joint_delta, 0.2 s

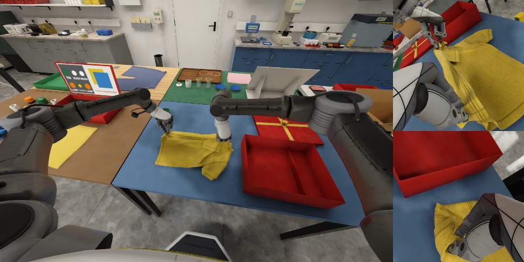R joints 82 33 -85 95 95 -84 -130, 624 -45 85, 38 19 -91, -81 -41 -42, 0, tips 17 40 135, 18 58 136, 7 49 67, -11 46 60. L joints 56 62 -59 95 110 -62 -56, 624 258 86, -1 0 -100, -1 100 0, 0, tips 17 -41 135, 18 -58 136, 7 -48 68, -11 -46 60. Torso joints 747. Base. Head 9 46. Camera 137 13 627, 69 10 -72, 15 -99 0

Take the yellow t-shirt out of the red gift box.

R494491486465477532475500t504532485i506467484m500499501r500499501 L509468489441501499465500t504467485i507533483m500501501r500500500 T498 B500500500 E500500
